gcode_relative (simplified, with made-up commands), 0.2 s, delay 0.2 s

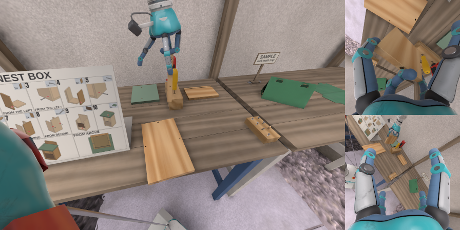R 398 -326 1435, 27 85 -46, 94 -34 -6, 126, tips 0 -73 123, 72 0 123, 0 72 123, -72 0 123. L 454 272 1121, 10 -14 -98, -55 81 -17, 67, tips 0 98 105, 63 0 123, 0 17 79, -64 0 124. Base. Head 35 42. Camera 144 48 1244, 61 43 -67, 57 -82 0

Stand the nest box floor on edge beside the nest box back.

T2 G91 G1 X-0.4 Y-9.2 Z-6.5 A-0.4 B-0.2 C-7.7 S67.6
